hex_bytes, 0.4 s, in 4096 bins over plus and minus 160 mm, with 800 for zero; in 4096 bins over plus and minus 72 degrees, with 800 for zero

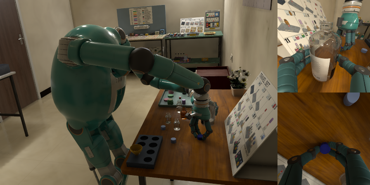R 232 568 950, 0 100 0, -53 0 84, 19, tips 0 -17 145, 12 19 146, -12 19 146. L 300 527 1094, 16 23 -96, -99 0 -17, 58, tips 0 39 145, 12 -37 147, -12 -37 147. Base. Camera 587, -3 34 94, 100 8 0

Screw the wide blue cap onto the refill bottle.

6E98C05737FE8046E0F77800800800800800800800800800800800800800800800A6C800800800800800800800800800800800800
